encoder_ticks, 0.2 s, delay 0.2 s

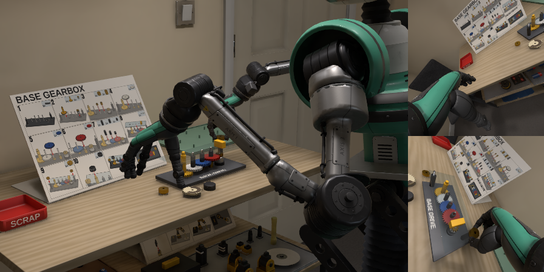R joints 81 49 -87 104 58 -49 31, 546 -102 90, 2 1 -100, 84 54 2, 10, tips 15 31 124, 16 66 125, 7 45 63, -10 43 56, -22 42 51. L joints -21 33 58 134 63 -91 -8, 315 456 174, 0 0 -100, -100 0 0, 96, tips 15 12 123, 21 -106 124, 4 -106 125, -13 -107 122, -28 -104 102. Torso joints 232. Base. Camera -413 1284 580, 57 -77 -28, -80 -59 0
2969,2609,1059,3234,2710,1492,2400,10,15,31,124,16,66,125,7,45,63,-10,43,56,-22,42,51,1804,2423,2712,3575,2770,1009,1961,96,15,12,123,21,-106,124,4,-106,125,-13,-107,122,-28,-104,102,232,0,0,2048

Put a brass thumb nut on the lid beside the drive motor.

2935,2597,1093,3258,2595,1419,2571,0,15,33,123,16,63,124,7,45,63,-10,43,56,-22,42,51,1805,2424,2711,3574,2769,1009,1962,96,15,12,123,21,-106,124,4,-106,125,-13,-107,122,-28,-104,102,232,0,0,2048
